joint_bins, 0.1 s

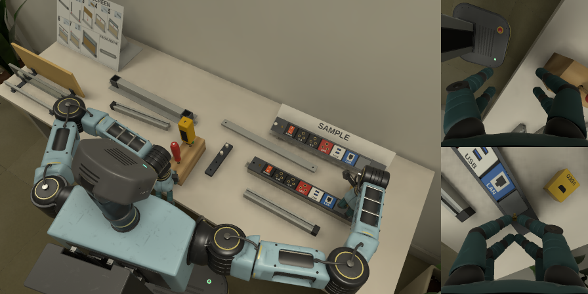R joints 76 90 -85 84 -89 81 -138, 398 -570 806, 0 1 -100, 67 -74 0, 6, tips 19 -11 130, 19 12 130, -19 7 130, -19 -7 130. L joints 91 28 -101 132 -97 81 120, 278 41 809, 0 0 -100, 96 27 0, 66, tips 19 41 131, 19 -41 131, -19 -41 131, -19 41 131. Torso joints 591. Base. Camera -153 -324 1902, 51 19 -84, 30 -95 -3

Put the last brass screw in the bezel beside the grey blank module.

127 128 128 125 129 127 123 7 128 128 128 128 128 128 128 128 128 128 128 128 128 128 128 128 128 128 128 152 128 128 128 128 128 128 128 128 128 128 128 128 128 128 128 128
